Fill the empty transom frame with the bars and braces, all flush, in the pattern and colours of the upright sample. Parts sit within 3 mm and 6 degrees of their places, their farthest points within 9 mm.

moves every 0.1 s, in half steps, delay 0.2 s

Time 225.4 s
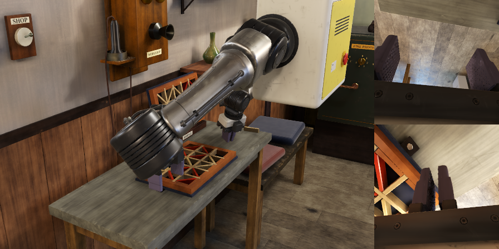C521 R541656619486596525584498554009e601594662 L486638499501600501552499585094e481576418

R556502584489474491500
R556502587489472491500
R557500586489472491500
R556500587492474491500
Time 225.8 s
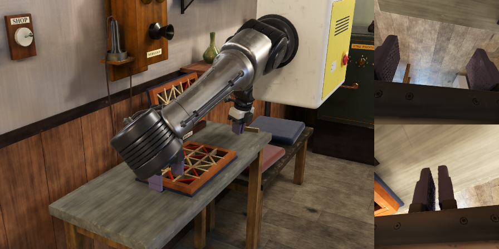C521 R553657637488598514572499569009e619577669 L486638499501600501552499585094e481576418

R557502586492474491500
R556502584492472488500
R552506580492474488500
R547512571494476490500
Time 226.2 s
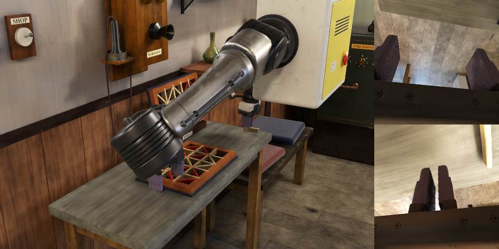C521 R565657656493600505557500582009e632565670 L486638499501600501552499585094e481576418

R534520550496482493500
R518524527498488494500
R508516509
R501506501
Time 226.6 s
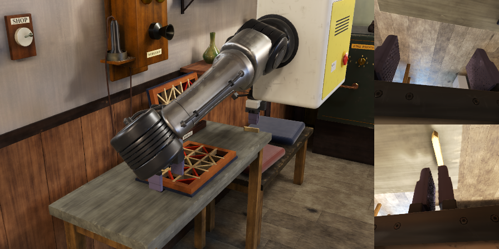C521 R574660669499600500544500590009e636560669 L486638499501600501552499585094e481576418

hold
hold
R496504501500500500515
R493508504
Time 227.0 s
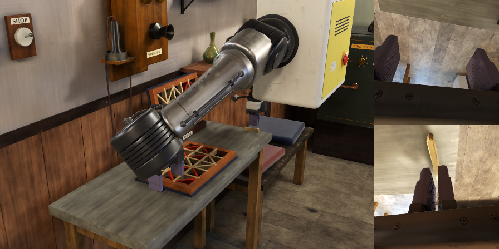C521 R574661670500600500543500590009e636561669 L486638499501600501552499585094e481576418

R493510504
R493510504
R493510504
R493512504
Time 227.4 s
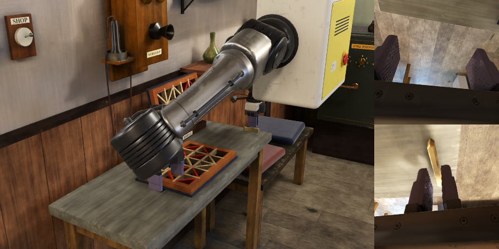C521 R573663670500600500543500590021e634562669 L486638499501600501552499585094e481576418

R494518502
R497524500
R500518500
hold
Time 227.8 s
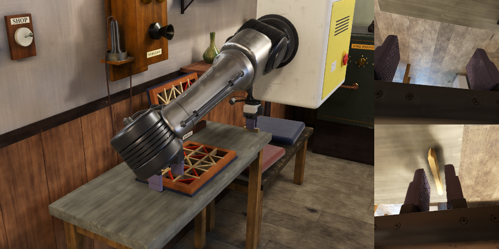C521 R571666671500600500543500590024e632565670 L486638499501600501552499585094e481576418

hold
hold
R501500499500500500476
hold
R500500500
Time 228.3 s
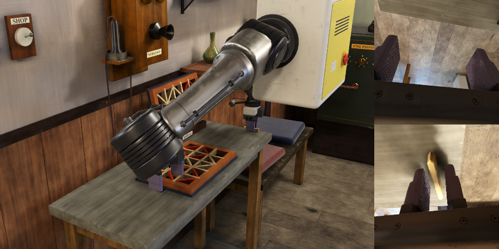C521 R571668671500600500543500590024e631566669 L486638499501600501552499585094e481576418

hold
hold
hold
hold
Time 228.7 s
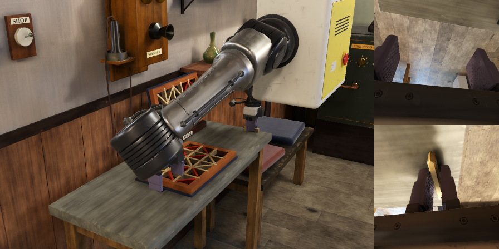C521 R572668671500600500543500590010e631566669 L486638499501600501552499585094e481576418

hold
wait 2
R500470500
R499442496500498500500
R489442478500492500500
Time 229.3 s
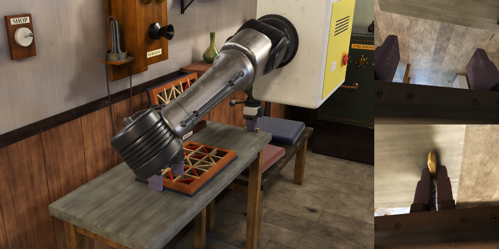C521 R572667671500600500543500590007e631566669 L486638499501600501552499585094e481576418

R472460453500486500500e496490504
R458480428500480500500e474508507
R448490415500478500500e461522508
R446498409500476500500e450534507
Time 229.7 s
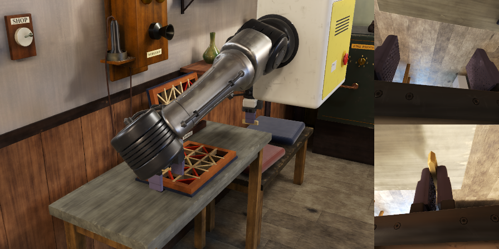C521 R568656664500600500536500593007e634561670 L486638499501600501552499585094e481576418

R447500408500476500500
R447500408500476500500
R447500408499476501500
R447500408499476501500
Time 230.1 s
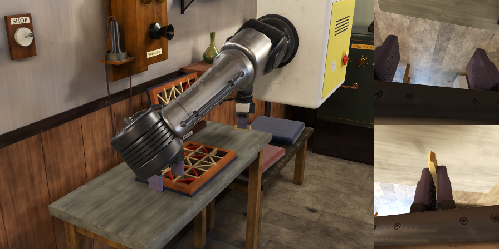C521 R557656645500600501519499598007e624568671 L486638499501600500552499585094e481576418

R449500409500476500500
R447500410500476500500e411542488
R446502409499478499500
R446502409500478500500
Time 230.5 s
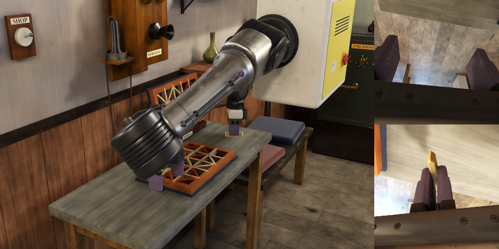C521 R545656625500600500501500600007e609578670 L486638499501600500552499585094e481576418

R449504409500476500500
R457508421500478500500
R464512438500484500500
R477516462500490500500
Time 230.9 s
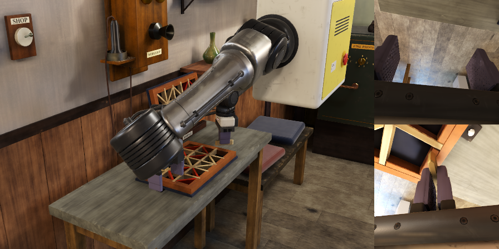C521 R534657606500600500484500599007e590587665 L486638499501600500552499585094e481576418

R490516482500494500500
R498510494
hold
hold
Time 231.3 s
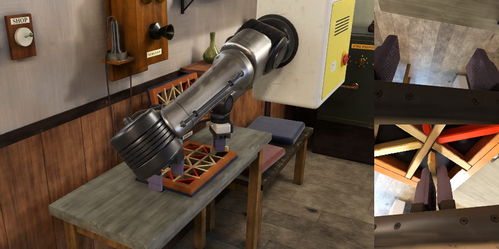C521 R530660599500600500477500597007e580593660 L486638499501600501552499585094e481576418

hold
R501504501500498500500
R501508501
R501508501
R500510500
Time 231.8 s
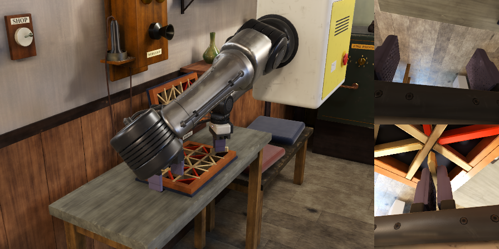C521 R530660599500600500477500597007e580593659 L486638499501600501552499585094e481576418

R500518500
R501526499
R503528500499500499500
R503524500
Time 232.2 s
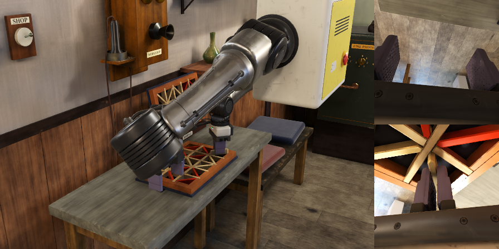C521 R530662599500600500476500597007e581594659 L486638499501600501552499585094e481576418

hold
R500504500e496496501
R500502500500500500500
hold
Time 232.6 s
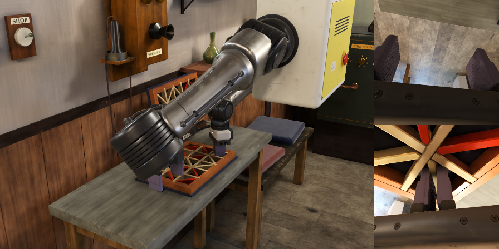C521 R530666599500600500476500597007e581595658 L486638499501600501552499585094e481576418

hold
R500502500500500500510
R500502500500500500504
hold
hold
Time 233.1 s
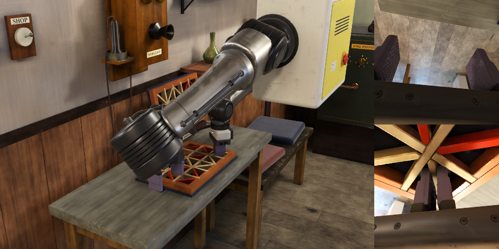C521 R530666599500600500476500597007e580595658 L486638499501600501552499585094e481576418

hold
hold
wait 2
R500486500
R500468500
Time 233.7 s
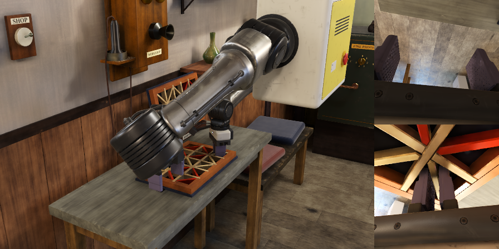C521 R530666599500600500476500597011e580595658 L486638499501600501552499585094e481576418

R500450500
R501440501
R500458500
hold
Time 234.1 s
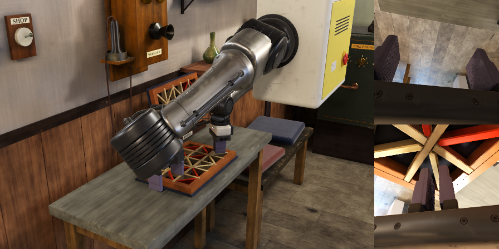C521 R530660599500600500476500597011e581592660 L486638499501600501552499585094e481576418

hold
hold
R499474501500500500540
R500446500500498500540
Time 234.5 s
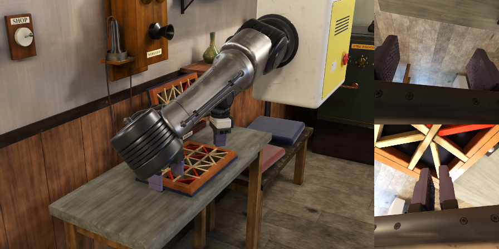C521 R530655599500600500476500597011e580590661 L486638499501600501552499585094e481576418

R499428493500490500540e482466513
R497430479500480500540
R490446453500474500540
R487470428500472500540
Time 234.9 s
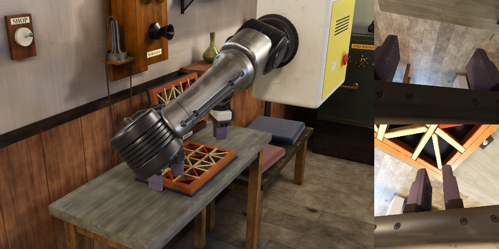C521 R530645598500600500473500596023e579586663 L486638499501600501552499585094e481576418

R488492433500476500540
R491504454500484500540
R498506480500492500535
R500502494500498500500
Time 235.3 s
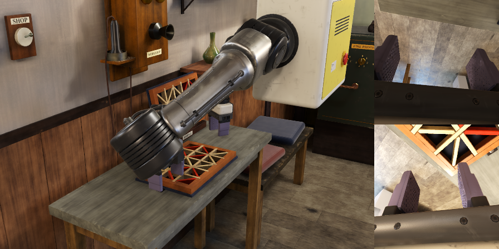C521 R528637586500600500456500590059e567586658 L485638498501600500552499585094e481576418

hold
hold
hold
hold
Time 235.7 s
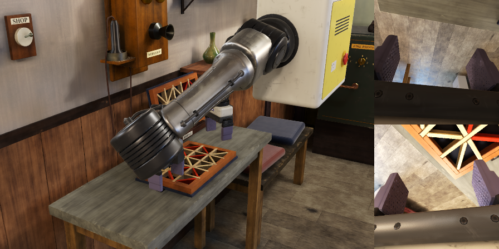C521 R528638583500600500453500588094e565587656 L486638499501600501552499585094e481576418

hold
hold
hold
hold
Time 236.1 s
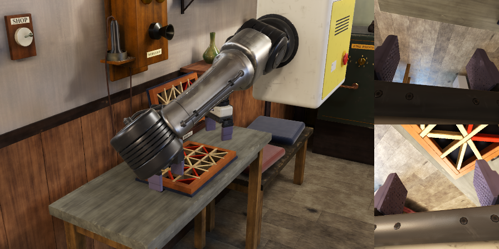C521 R528638583500600500453500588094e565587656 L486638499501600501552499585094e481576418

hold
hold
hold
hold
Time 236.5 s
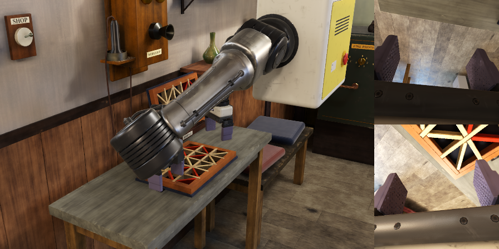C521 R528638583500600500453500588094e565587656 L486638499501600501552499585094e481576418

done
